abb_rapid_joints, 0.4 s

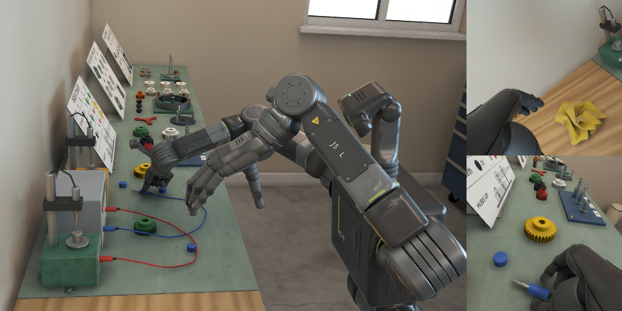R joints 115 55 -122 80 -119 87 -34, 579 -530 870, 38 -14 -91, -34 -94 0, 15, tips 15 26 124, 15 68 125, 6 43 74, -10 40 66, -22 39 60. L joints 150 49 -93 94 101 -98 45, 450 244 1230, 0 0 -100, -100 0 0, 96, tips 15 12 123, 21 -106 124, 4 -106 125, -13 -107 122, -28 -104 102. Torso joints 199. Base. Camera 596 1061 1663, -17 -91 -38, -99 15 8
T_ROB_R: MoveAbsJ [114.7,55.4,-121.6,80.0,-119.4,86.5,-34.2], vmax, fine, tool0;
T_ROB_R: g_MoveTo 14.7;
T_ROB_R: Set_thumb [15.0,26.0,124.1];
T_ROB_R: Set_index [15.2,67.9,125.4];
T_ROB_R: Set_middle [6.2,43.4,74.1];
T_ROB_R: Set_ring [-9.8,40.4,66.2];
T_ROB_R: Set_little [-21.7,38.9,59.7];
T_ROB_L: MoveAbsJ [150.3,49.1,-92.8,93.5,100.6,-98.0,45.0], vmax, fine, tool0;
T_ROB_L: g_MoveTo 96.0;
T_ROB_L: Set_thumb [15.1,12.0,123.1];
T_ROB_L: Set_index [21.1,-105.6,124.2];
T_ROB_L: Set_middle [4.0,-106.2,125.3];
T_ROB_L: Set_ring [-12.5,-106.9,121.5];
T_ROB_L: Set_little [-28.1,-104.4,102.2];
Set_torso [199.3];
Set_base [0.0,0.0,0.0];

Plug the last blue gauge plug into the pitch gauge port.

T_ROB_R: MoveAbsJ [113.9,55.2,-121.7,79.8,-119.6,85.9,-33.7], vmax, fine, tool0;
T_ROB_R: g_MoveTo 10.1;
T_ROB_R: Set_thumb [15.2,30.2,124.1];
T_ROB_R: Set_index [15.3,62.9,125.4];
T_ROB_R: Set_middle [6.1,43.5,74.4];
T_ROB_R: Set_ring [-9.9,40.2,65.5];
T_ROB_R: Set_little [-21.0,39.2,59.0];
T_ROB_L: MoveAbsJ [150.2,49.0,-92.9,93.4,100.6,-98.0,45.0], vmax, fine, tool0;
Set_base [0.2,0.0,0.0];
